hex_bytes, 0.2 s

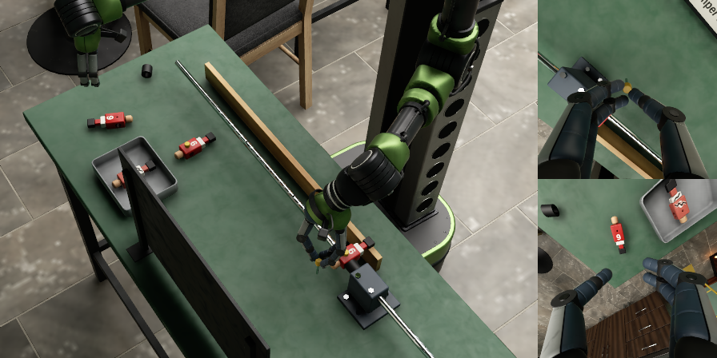R -387 1327 1218, -7 99 -7, 4 -7 -100, 42, tips 0 -30 145, 12 29 147, -12 29 147. L 112 1394 785, -10 94 -33, -96 0 29, 2, tips 0 10 146, 12 -12 147, -12 -5 145. Base. Camera 1530, 1 82 57, 100 -1 0

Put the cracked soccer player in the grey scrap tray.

7FB7CC7F586B88A74AA9E800800800800800800800800800800800800800800800FFF800800800800800800800800800800800800
